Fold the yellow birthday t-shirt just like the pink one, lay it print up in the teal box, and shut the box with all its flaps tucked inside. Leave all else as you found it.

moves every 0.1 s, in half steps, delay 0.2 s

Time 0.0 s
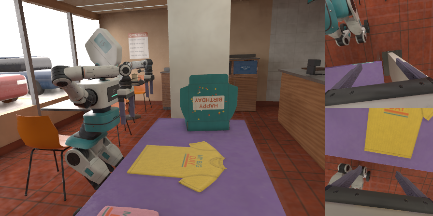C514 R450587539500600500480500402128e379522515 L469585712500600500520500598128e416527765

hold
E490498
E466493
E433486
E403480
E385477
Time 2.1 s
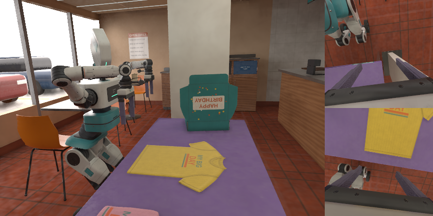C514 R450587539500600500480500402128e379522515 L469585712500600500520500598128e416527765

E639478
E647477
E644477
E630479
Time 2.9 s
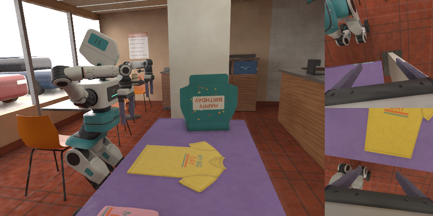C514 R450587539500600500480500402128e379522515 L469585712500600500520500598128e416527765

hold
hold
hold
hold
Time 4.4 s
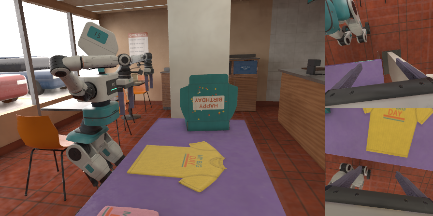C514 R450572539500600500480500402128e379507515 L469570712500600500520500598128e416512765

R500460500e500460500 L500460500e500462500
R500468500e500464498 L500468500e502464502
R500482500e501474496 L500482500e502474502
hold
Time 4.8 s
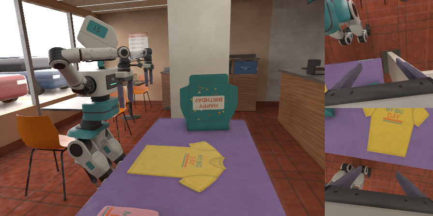C514 R450563539500600500480500402128e379498515 L469561712500600500520500598128e416503765

hold
hold
hold
hold
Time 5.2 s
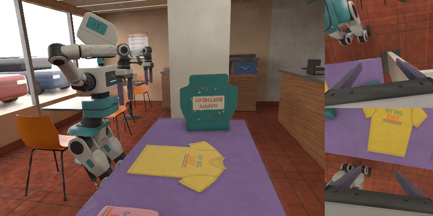C514 R450562539500600500480500402128e379497515 L469560712500600500520500598128e416502765

B500500498
B500500493
B500500486
B500500479
R500500498 B500500472
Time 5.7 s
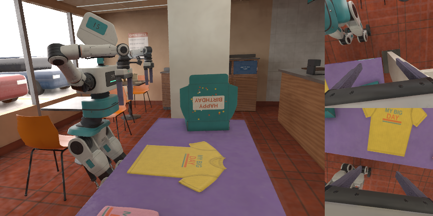C514 R449562538500600500479500402128e378497515 L469560711500600500521500598128e417502765

L500500498 B500500464
B500500458
R498500500 B500500452
R498500500 B500500446
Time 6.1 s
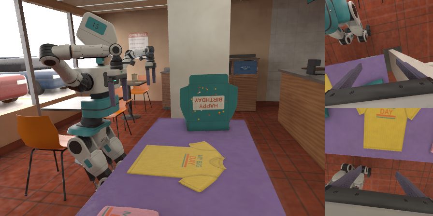C514 R440561532500600500471500404128e367497515 L475560703500600500529500596128e427502760

B500500441
B500500436
B500500432
L502500498 B500500428
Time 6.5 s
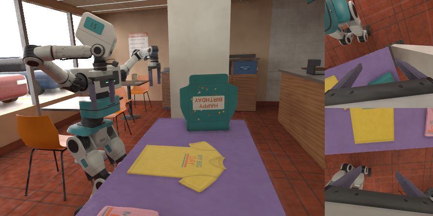C514 R418562522500600500453500411128e339497520 L485560683500600500547500589128e452501746

B500500425
B500500422
R498500501 B500500421
B500500420
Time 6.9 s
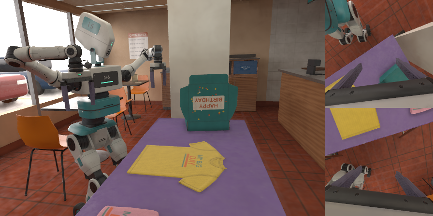C514 R393562516500600500437500422128e319497528 L491560660500600500563500578128e469501731

B500500419
B500500419
B500500420
B500500421
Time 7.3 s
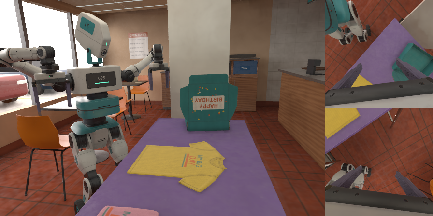C514 R357562516500600500418500443128e286497552 L491560627500600500582500557128e492501698

B500500423
B500500426
B500500430
B500500434
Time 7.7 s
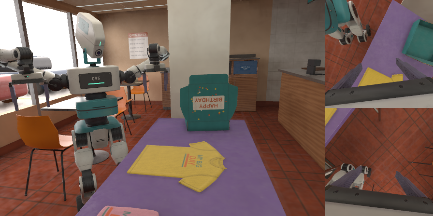C514 R327562525500600500406500465128e267497576 L484560600500600500594500535128e502501669

B500500438
B500500443
R501500498 L501500503 B500500449
B500500455
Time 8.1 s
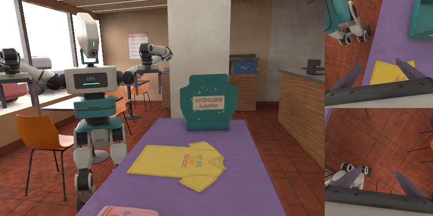C514 R307562535500600500402500482128e258497593 L475560581500600500598500518128e505501649

B500500461
B500500468
B500500475
B500500482
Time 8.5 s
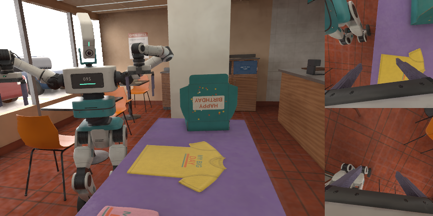C514 R292562546500600500400500497128e253497610 L465560568500600500600500503128e505501631

R503500499 L502500501 B500500489
B501500496
B507500500
B517500501
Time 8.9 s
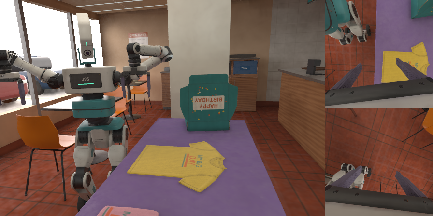C514 R287562551500600500400500503128e251497617 L461560562500600500600500497128e504502623

B528500500
B538500500
B547500500
B555500500
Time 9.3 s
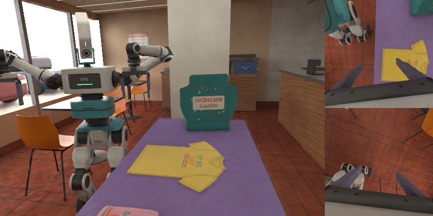C514 R287561544500600499400500503128e251497610 L461560556500600500600500497128e504502616

B560500500
B562500500
B563500500
B563500500
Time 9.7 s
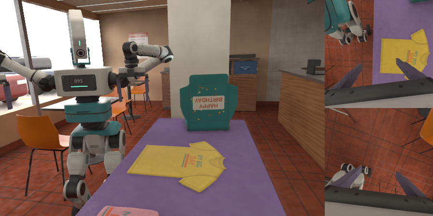C514 R286562517500600500400500503128e250497580 L460560528500600500600500497128e503502586

B560500501
B555500501
B549500500
B541500500
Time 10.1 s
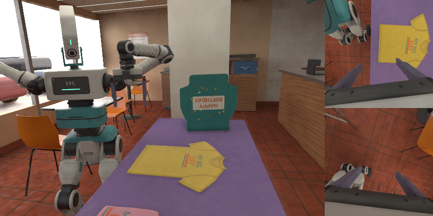C514 R286562492500600500400500503128e250497558 L459560504500600500600500497128e502502565

B531500500
B520500500
B509500500
B502500502
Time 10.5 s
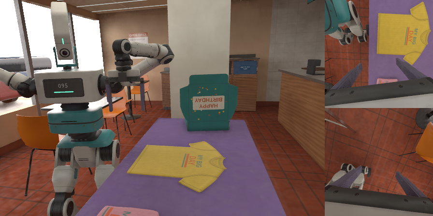C514 R285562473500600500400500502128e249497539 L459560485500600500600500498128e502502546

B501500508
B503500516
B505500523
R501500498 B506500530
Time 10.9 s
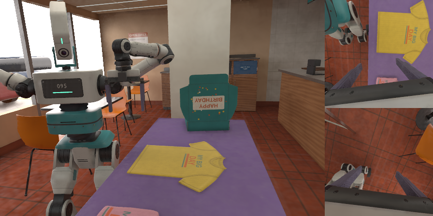C514 R286562470500600500400500501128e250497536 L460560484500600500600500499128e502502545

B507500537
L502500501 B508500543
L502500501 B509501549
R501500498 B510501555
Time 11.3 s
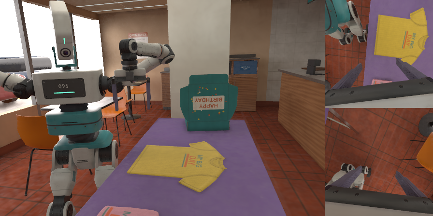C514 R297562458500600500400500491128e254497517 L468560490500600500600500509128e503502558

R503500499 B510501560
B511500565
B512500569
B513501573
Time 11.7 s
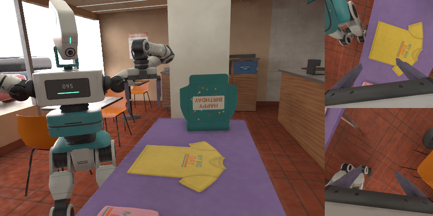C514 R317562441500600500404500473128e265497491 L479560504500600500596500527128e502502577

L501500501 B513501576
B514501578
B514501579
B514501580
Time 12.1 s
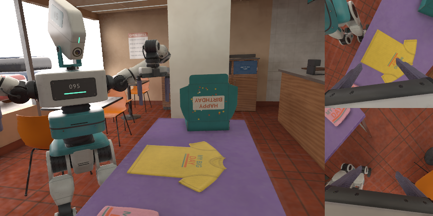C514 R347562426500600500412500452128e286497461 L490560524500600500588500548128e496502601

B514501581
B514501581
B514501580
B514501578
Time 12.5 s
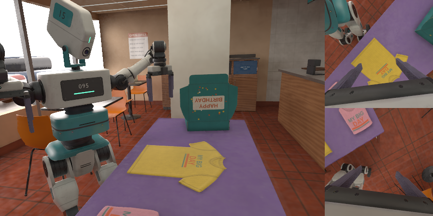C514 R382562417500600500427500431128e314497436 L497560548500600500573500569128e483502624

B513501576
B513501573
B512501570
B512501566
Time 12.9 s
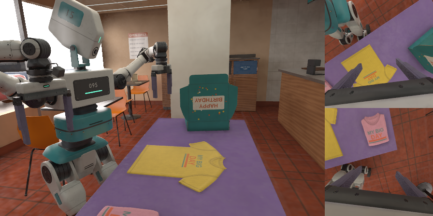C514 R413562417500600500444500417128e339497422 L498560569500600500556500583128e470502639

B511501561
B510500555
B508500549
B507500544
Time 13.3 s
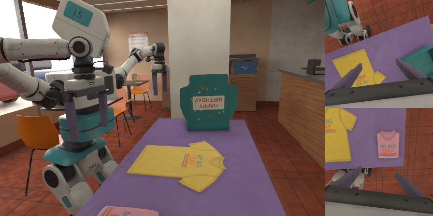C514 R443562423500600500462500408128e369497413 L494560589500600500538500592128e452502652

L500500498 B507501538
B506500531
R500500498 B504500524
B503500517
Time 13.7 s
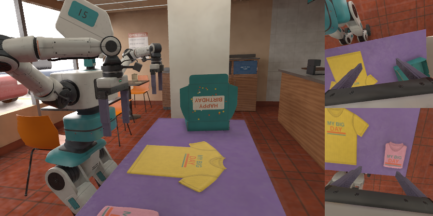C514 R462562430500600500475500403128e390497410 L489560602500600500525500597128e439502658

R496500499 B502500509
R498500500
L500500498
hold
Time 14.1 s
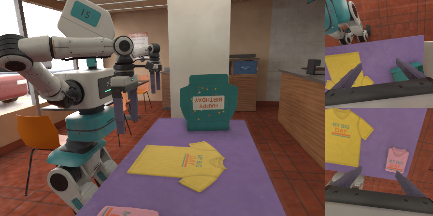C514 R469562434500600500481500402128e398497410 L487560607500600500519500598128e434502660

hold
E499501
E485510
E458529
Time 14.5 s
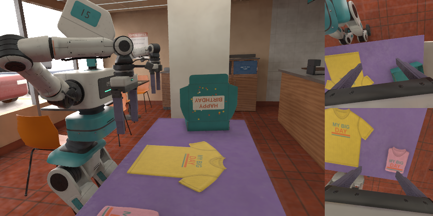C514 R469562434500600500481500402128e397497410 L487560607500600500519500598128e434502660

E427551
E408565
E409565
E431549
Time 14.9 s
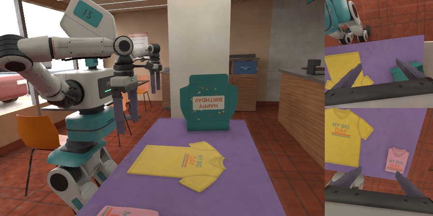C514 R469562434500600500481500402128e398497410 L487560607500600500519500598128e434502660

hold
hold
hold
hold
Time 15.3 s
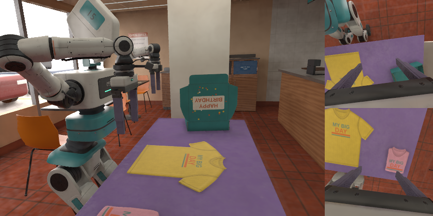C514 R469562434500600500481500402128e398497410 L487560607500600500519500598128e434502660

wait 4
R499500496500502500500
R497498490501504498500
R495498483501506498500
R493498477501508498500e482508495
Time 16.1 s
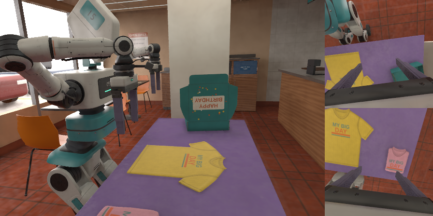C514 R469562433500600500480500402128e397497409 L487560607500600500519500598128e434502660

R491498471503512497500e475508495
R490500467503514495500e470516492
R487502464505516494500e469524488
R485504463507516496500e467528487
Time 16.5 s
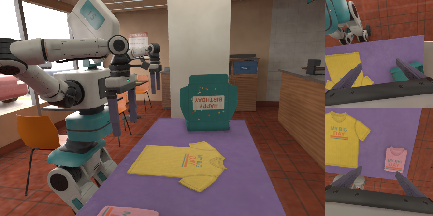C514 R467561428503600502474502404128e393500408 L487560607500600500519500598128e434502660

R485508463507516496500e467532487
R485514465507518496500e469538486
R484518467509518495500e471546486
R487524471511516497500e475548487
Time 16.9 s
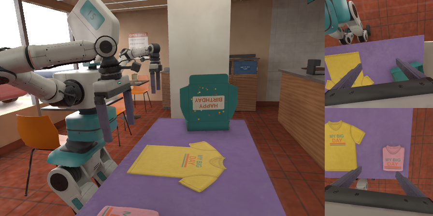C514 R464562420507600506462509408128e386506405 L487560607500600500519500598128e434502660

R491528478513514496500e481552487
R495532485514512498500e488556487
R500536494514508498500e498556488
R509538502512506498500e507560488
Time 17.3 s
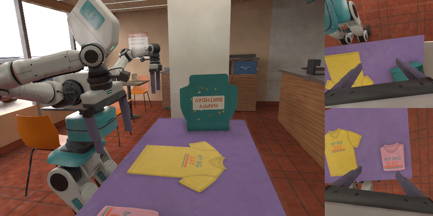C514 R461567414513598514451519415128e380518402 L487560607500600500519500598128e434502660

R516538510513504500500e519558488
R520538517513500500500e526556488
R526536525511496501500e533558492
R535530533509494502500e546552492 Le500496500
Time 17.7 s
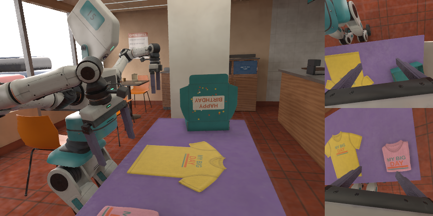C514 R464577415514596526447530420128e382534398 L487560607500600500519500598128e434502660

R539526538507492502500e553540495
R544520543502488501500e560530497
R544516543499486502500e561522500
R544508543496486501500e566510503
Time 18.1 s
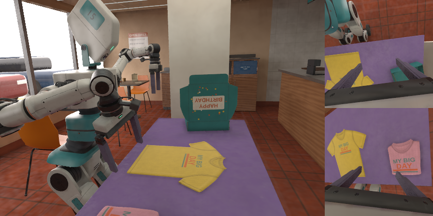C514 R470582421512594532450534420128e390542397 L487560607500600500519500598128e434502660

R544506543494486502500e564502506
R541504540490486501500e563494508
R538502536488486502500e562486511
R536500531486486502500e560482513
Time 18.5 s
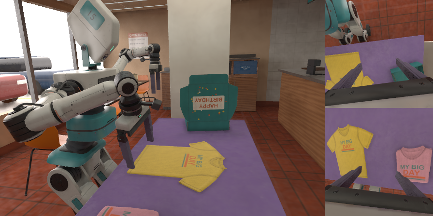C514 R481585432506595530460530413128e409545399 L487560607500600500519500598128e434502659

R535502527485486500500e550478512
R532502522484488501500e546474513
R526500517484488501500e542472514 Le500500500
R524500511485490500500e534472515
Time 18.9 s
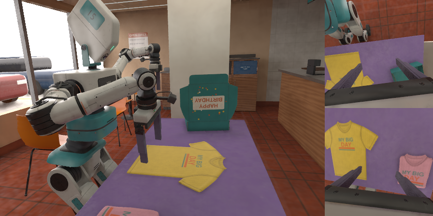C514 R489585438502598521469521407128e419541401 L487560607500600500519500598128e434501660

R521500506485492500500e527472513
R516498504487494500500e522474512
R513498502489496499500e520480511
R513498500489496499500e517486509
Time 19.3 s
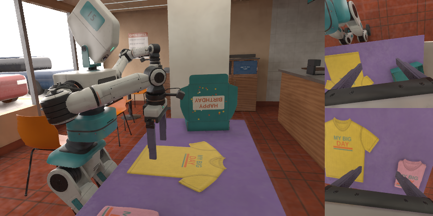C514 R494586440500600509476509403128e427535404 L487560607500600500519500598128e434502659

R510498499492496500500e511484507
R504500499496498499500
R502498499
hold
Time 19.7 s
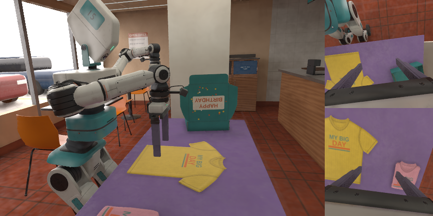C514 R497585441500600501479501402128e431531407 L487560607500600500519500598128e434502659

hold
hold
hold
L499502502498496501500
L497504505498492501500
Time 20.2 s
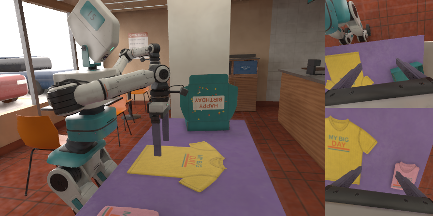C514 R497585441500600500479500402128e431530407 L487560607500600500519500598128e434502659

L497504505496486499500
L497506505494482500500
L496510507492478500500e488522514
L494514506490476501500e488526514
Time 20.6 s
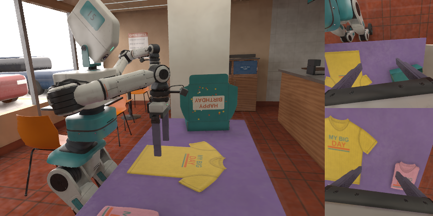C514 R497585441500600500479500402128e431530407 L486561608500600496509504599128e433506662

L492514502489472503500e489536518
L494516500487470504500e491542517
L494520495487470504500e493546517
L494522487485468507500e498548515
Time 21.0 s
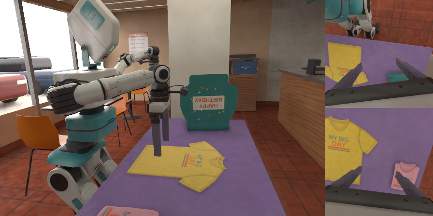C514 R497585441500600500479501402128e431530407 L485564609500599489491511599128e430511665

L494524481484468509500e506554513
L496524474485470511500e514558511
L496522466485472513500e521556506
L494522458487474512500e528558504
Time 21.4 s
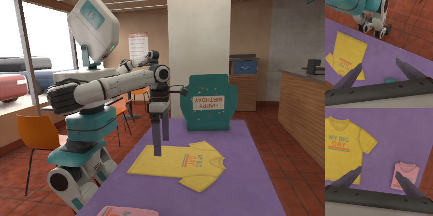C514 R497585441500600500479501402128e431530407 L484569605499597476466522592128e430522668

L493520450488476514500e537556497
L496516445490478516500e543550491
Re501496502 L493514442494480514500e550542487
L492510440496484514500e556532483
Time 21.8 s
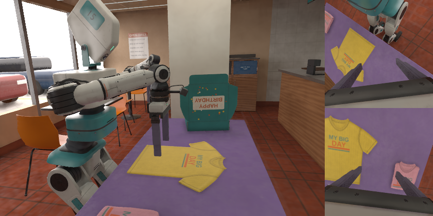C514 R497585441500600500479500402128e431530407 L483574593494594465444526579128e439538668

L490506438500486513500e560522478
L488504441503486511500e561508473
L488504447507488510500e562500469
L487502452511488507500e558490470
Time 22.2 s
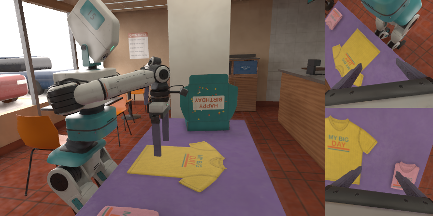C514 R497585441500600500479500402128e431530407 L481575582489593464434520572128e449543664

L487502458512488505500e551484470
L487502464515488502500e551478468
Re500502500 L487504472517488501500e546470465
L489504478518488499500e540468467
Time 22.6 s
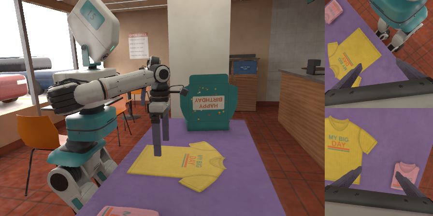C514 R497585441500600500479500402128e431530407 L477576570488596473426509566128e465540655

L493502483517488495500e532462469
L495502489517488495500e527460471
L496502495517490495500e523462472
L498502499515490493500e516466476
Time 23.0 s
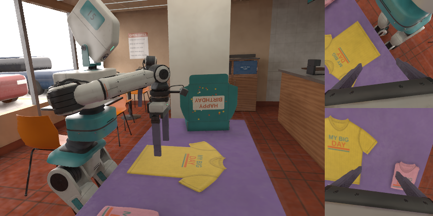C514 R497585441500600500479500402128e431530407 L476577567492598485420503561128e472534649

L500502500512490492500
L501502502510492493500e508474485
L501500502509494495500
L501500502507496496500e504482493
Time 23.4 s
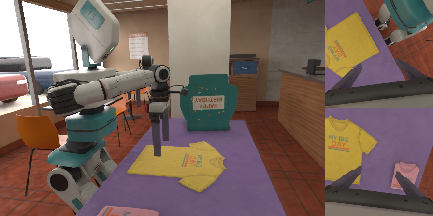C514 R497585441500600500479500402128e431530407 L475577567498600496416500554128e476526643

hold
L500500500500498500500
L500500500
hold
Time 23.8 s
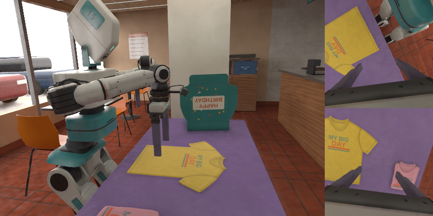C514 R497585441500600500479500402128e431530407 L476577567500600500414500552128e477522641

hold
R514508504498500501494 L493504471500486500494
R530516508498500501488 L488510441500470500488
R534522509 L488514433502464499500
